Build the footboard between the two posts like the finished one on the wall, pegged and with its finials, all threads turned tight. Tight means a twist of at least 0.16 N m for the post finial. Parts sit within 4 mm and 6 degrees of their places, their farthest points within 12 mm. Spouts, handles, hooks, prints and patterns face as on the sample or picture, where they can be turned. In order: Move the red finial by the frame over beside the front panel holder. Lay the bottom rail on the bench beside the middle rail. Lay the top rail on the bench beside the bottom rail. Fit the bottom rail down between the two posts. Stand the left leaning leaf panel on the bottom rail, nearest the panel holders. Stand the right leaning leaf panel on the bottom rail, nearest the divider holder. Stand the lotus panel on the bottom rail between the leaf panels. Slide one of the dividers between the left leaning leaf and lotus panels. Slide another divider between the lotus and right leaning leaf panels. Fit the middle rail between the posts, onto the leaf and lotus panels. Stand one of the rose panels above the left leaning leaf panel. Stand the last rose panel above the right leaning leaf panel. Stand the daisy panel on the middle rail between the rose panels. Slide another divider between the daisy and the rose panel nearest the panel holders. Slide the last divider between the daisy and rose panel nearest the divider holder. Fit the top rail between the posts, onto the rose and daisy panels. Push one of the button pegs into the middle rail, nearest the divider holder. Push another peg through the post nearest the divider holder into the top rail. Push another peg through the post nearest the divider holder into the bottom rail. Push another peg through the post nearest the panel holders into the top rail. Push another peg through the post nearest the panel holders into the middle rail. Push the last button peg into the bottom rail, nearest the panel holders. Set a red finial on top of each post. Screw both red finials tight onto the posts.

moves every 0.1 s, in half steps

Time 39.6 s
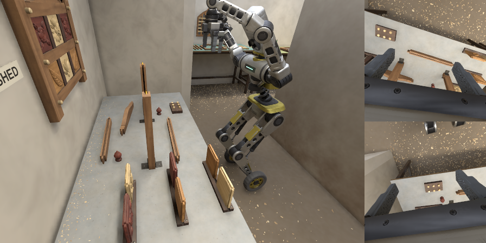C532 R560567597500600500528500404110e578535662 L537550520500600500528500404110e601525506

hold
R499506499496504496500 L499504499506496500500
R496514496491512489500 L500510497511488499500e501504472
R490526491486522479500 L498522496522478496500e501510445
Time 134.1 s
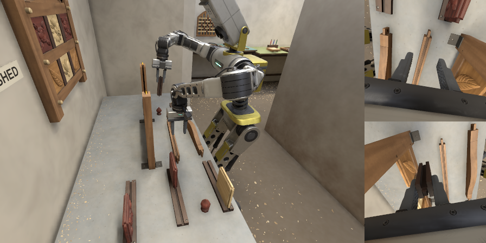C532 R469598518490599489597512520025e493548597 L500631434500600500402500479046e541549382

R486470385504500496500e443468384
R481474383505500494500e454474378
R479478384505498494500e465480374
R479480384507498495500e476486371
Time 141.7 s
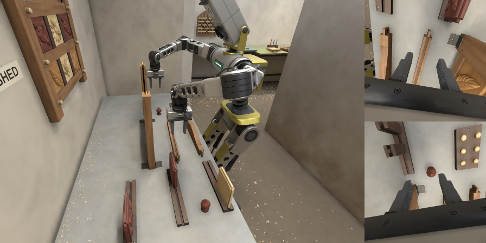C532 R453626564497599510596500527050e503558610 L500631434500600500402500479046e541549382

R405546546509508502500e457504458
R413540540509508502500e460512458
R436532529507506504500e467512465
R460524518e479514478
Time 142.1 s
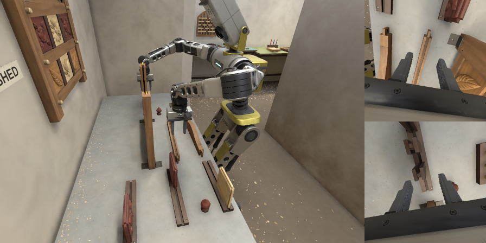C532 R436635573497599516598499521050e495560603 L500631434500600500402500479046e541549382

R479512505e489506488
hold
R499500499501500501500
hold
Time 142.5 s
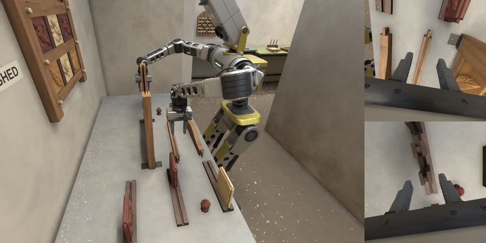C532 R433636574496598517598500521050e494561601 L500631434500600500402500479046e541549382

R500502500
R499514499
R499528499
R499544499
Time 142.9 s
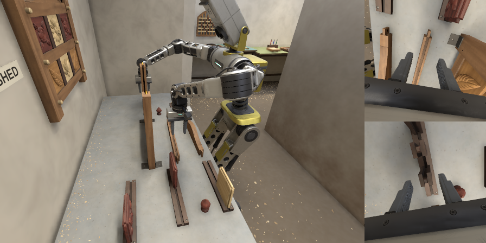C532 R433639574496598517598500521050e494562601 L500631434500600500402500479046e541549382

R500552500
R500546500
R500534500
R500518500
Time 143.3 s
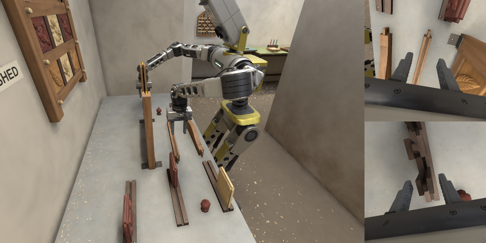C532 R433649574496598517598500521050e492566599 L500631434500600500402500479046e541549382

hold
hold
R500498500500500500460
R500498500500500500460
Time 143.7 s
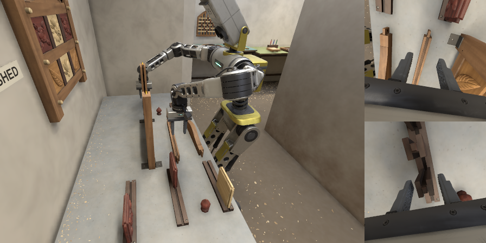C532 R433649574496598517598500521032e492566599 L500631434500600500402500479046e541549382

R500500500500500500468
hold
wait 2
R499484499
R501468499
